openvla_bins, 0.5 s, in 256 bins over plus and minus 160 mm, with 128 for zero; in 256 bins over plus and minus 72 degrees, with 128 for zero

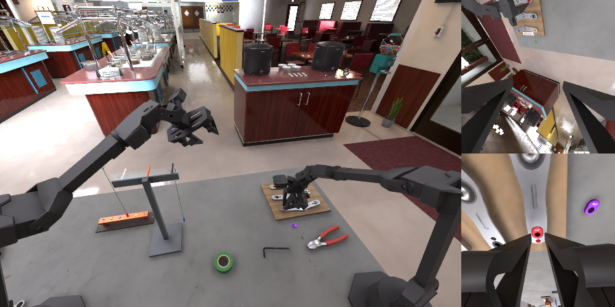R 227 220 793, -34 77 54, 3 59 -81, 17. L -73 -56 617, 52 23 82, -82 39 42, 66. Camera 684, 0 -81 -59

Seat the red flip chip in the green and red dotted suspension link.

130 130 120 127 129 130 70 128 128 128 128 128 128 255
